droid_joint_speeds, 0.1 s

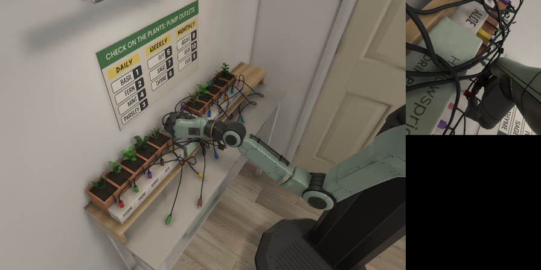R joints 63 14 101 13 -29 -96, 399 -644 201, -6 -99 -11, 100 -7 4, 0, tips 22 42 129, 24 67 132, 8 54 76, -14 52 67. Torso joints 580. Base. Camera 733 48 884, -39 -57 -72, -83 56 0

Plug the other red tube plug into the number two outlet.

[0.27, 0.06, -0.04, 1.30, -0.32, -1.15, 1.00, 0.009, 0.019, -0.010, 0.010, -0.010, -0.009, 0.000, 0.000, 0.000, 0.000, 0.000, 0.000, 0.000, 0.000, 0.000, 0.00]
